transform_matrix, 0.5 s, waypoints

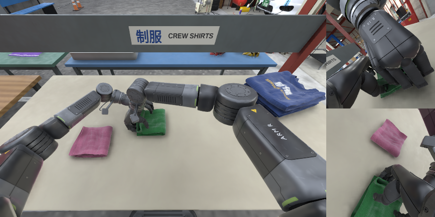R 437 106 837, 0 -39 -92, 0 92 -39, 45, tips 15 17 124, 21 77 125, 4 77 125, -13 75 122, -28 77 109. L 532 93 836, 0 -44 -90, 0 90 -44, 45, tips 15 -17 124, 21 -77 125, 4 -77 125, -13 -76 122, -27 -78 110. Base. Head 0 45. Camera 104 2 1356, 66 0 -75, 0 -100 0
right matrix: -1.000 -0.002 -0.001 0.437 -0.002 0.919 -0.394 0.106 0.002 -0.394 -0.919 0.837; gripper: 0.045; thumb: 0.015 0.017 0.124; index: 0.021 0.077 0.125; middle: 0.004 0.077 0.125; ring: -0.013 0.075 0.122; little: -0.028 0.077 0.109
left matrix: -1.000 -0.001 0.005 0.532 -0.003 0.896 -0.444 0.093 -0.004 -0.444 -0.896 0.836; gripper: 0.045; thumb: 0.015 -0.017 0.124; index: 0.021 -0.077 0.125; middle: 0.004 -0.077 0.125; ring: -0.013 -0.076 0.122; little: -0.027 -0.078 0.110
base: 0.000 0.000 0.000
head: 0.000 0.786

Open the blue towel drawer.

right matrix: -1.000 -0.001 0.000 0.437 -0.001 0.939 -0.345 0.123 0.000 -0.345 -0.939 0.833; gripper: 0.044; thumb: 0.015 0.018 0.124; middle: 0.004 0.076 0.125; ring: -0.013 0.076 0.122; little: -0.028 0.078 0.109
left matrix: -1.000 -0.004 0.001 0.531 -0.004 0.931 -0.364 0.109 0.000 -0.364 -0.931 0.834; gripper: 0.043; index: 0.021 -0.076 0.125; middle: 0.004 -0.076 0.125; ring: -0.012 -0.076 0.122; little: -0.028 -0.078 0.109
